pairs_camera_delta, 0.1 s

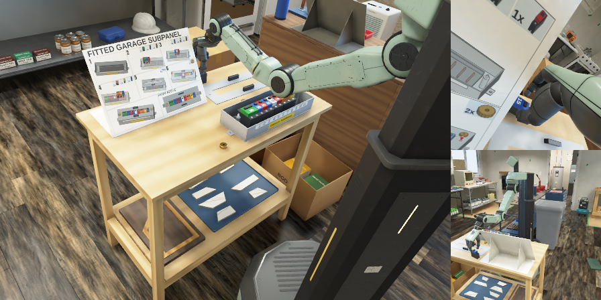R -116 -360 1516, -10 76 65, -48 -60 63, 25, tips 19 25 149, 20 86 150, 8 52 89, -13 49 80. Base. Camera 797, 10 -76 -64

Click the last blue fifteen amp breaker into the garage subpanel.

position x=-1 y=+10 z=+8 rotation rx=+0.1 ry=+0.0 rz=+0.1 grip=-13 thumb thumb_x=+0 thumb_y=+9 thumb_z=+0 index index_x=+1 index_y=-11 index_z=+0 middle middle_x=+0 middle_y=+0 middle_z=+0 ring ring_x=+0 ring_y=+0 ring_z=-1 | base forward=+0 left=+0 turn_left=+0.0
